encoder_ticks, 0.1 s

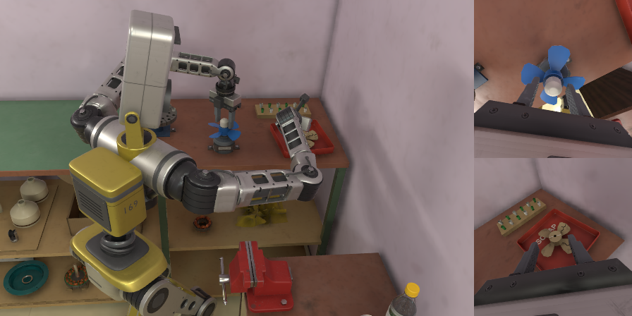R joints 78 33 -76 82 -136 52 45, 680 -128 124, 80 20 -57, 24 -97 0, 58. L joints 109 20 -108 78 -70 84 53, 509 88 119, 0 0 -100, -1 -100 0, 53. Torso joints 364. Base. Camera -559 -780 1006, 64 48 -61, 63 -78 5
2935,2422,1183,2982,497,2634,2555,58,3284,2278,824,2930,1247,2999,2648,53,364,0,0,2048

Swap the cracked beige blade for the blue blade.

2935,2421,1183,2981,497,2634,2555,58,3302,2273,794,2930,1270,2981,2953,53,364,0,0,2048
